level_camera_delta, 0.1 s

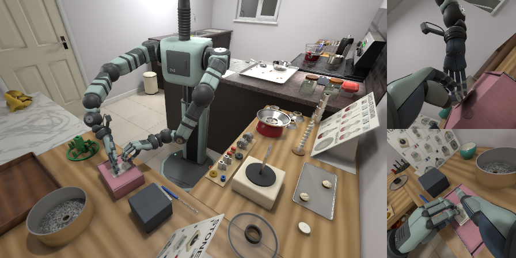R -277 537 563, 85 51 12, -17 48 -86, 23, tips 47 87 62, 22 118 85, 4 129 86, -15 122 82. L -281 555 549, -60 63 -50, 49 78 39, 19, tips 12 -23 105, 18 -55 105, 3 -54 105, -10 -55 102. Base. Camera 651, 1 58 81, 100 -2 0

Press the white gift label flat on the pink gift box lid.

R499505503503501499499t500500500i501502497m500500501r491499500 L504496504t500500500i500501500m500501500r500501500 B500500500
